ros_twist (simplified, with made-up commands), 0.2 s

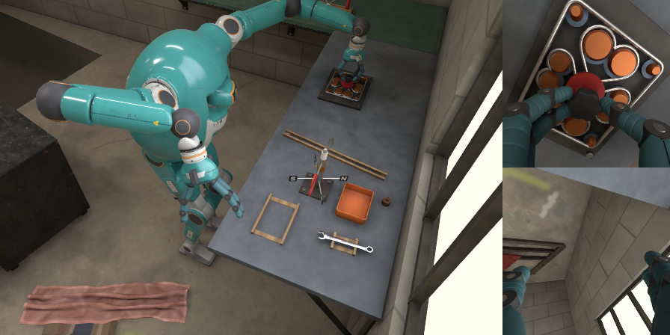R 367 -495 273, 41 -33 -85, 89 34 30, 126, tips 0 -75 146, 12 74 147, -12 74 147. L 505 517 65, 0 0 -100, -87 -50 0, 29, tips 0 23 145, 12 -23 146, -12 -23 146. Base. Camera 660 -965 1075, -25 61 -75, 92 40 2

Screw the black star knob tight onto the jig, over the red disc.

right_twist: {linear: {x: 0.000, y: 0.000, z: 0.000}, angular: {x: 0.00, y: 0.00, z: 0.00}}
right_gripper: {position: 0.126}
right_thumb: {thumb_x: 0.000, thumb_y: 0.000, thumb_z: 0.000}
right_index: {index_x: 0.000, index_y: 0.000, index_z: 0.000}
right_middle: {middle_x: 0.000, middle_y: 0.000, middle_z: 0.000}
left_twist: {linear: {x: 0.000, y: 0.000, z: 0.000}, angular: {x: -0.01, y: 0.01, z: -1.46}}
left_gripper: {position: 0.014}
left_thumb: {thumb_x: 0.000, thumb_y: 0.000, thumb_z: 0.000}
left_index: {index_x: 0.000, index_y: 0.000, index_z: 0.000}
left_middle: {middle_x: 0.000, middle_y: 0.000, middle_z: 0.000}
cmd_vel: {linear: {x: 0.000, y: 0.000}, angular: {z: 0.00}}
